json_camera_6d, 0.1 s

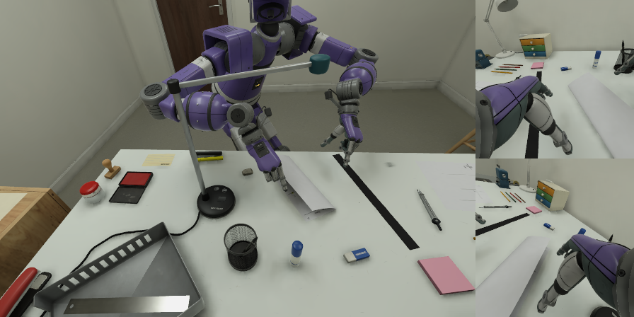R 120 54 702, 31 65 69, 37 59 -72, 71, tips 15 -12 123, 15 104 124, 7 43 74, -10 40 66. L 335 -16 764, -36 80 48, -36 -60 72, 72, tips 15 12 123, 15 -105 124, 6 -44 74, -10 -40 66. Camera 602, -8 -75 -66
{"right": {"position": [0.120, 0.054, 0.702], "rotation": [0.879, -0.473, 0.057, 0.365, 0.592, -0.719], "gripper": 0.071, "thumb": [0.015, -0.012, 0.123], "index": [0.015, 0.104, 0.124], "middle": [0.007, 0.043, 0.074], "ring": [-0.010, 0.040, 0.066]}, "left": {"position": [0.335, -0.016, 0.764], "rotation": [-0.860, -0.087, -0.502, -0.359, -0.596, 0.718], "gripper": 0.072, "thumb": [0.015, 0.012, 0.123], "index": [0.015, -0.105, 0.124], "middle": [0.006, -0.044, 0.074], "ring": [-0.010, -0.040, 0.066]}}

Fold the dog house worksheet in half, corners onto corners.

{"right": {"position": [0.120, 0.055, 0.702], "rotation": [0.879, -0.473, 0.057, 0.365, 0.591, -0.719], "gripper": 0.070, "thumb": [0.015, -0.012, 0.123], "index": [0.015, 0.105, 0.124], "middle": [0.007, 0.043, 0.073], "ring": [-0.010, 0.040, 0.065]}, "left": {"position": [0.334, -0.016, 0.764], "rotation": [-0.860, -0.087, -0.502, -0.359, -0.596, 0.718], "gripper": 0.071, "thumb": [0.015, 0.012, 0.123], "index": [0.015, -0.106, 0.124], "middle": [0.006, -0.043, 0.074], "ring": [-0.010, -0.040, 0.066]}}
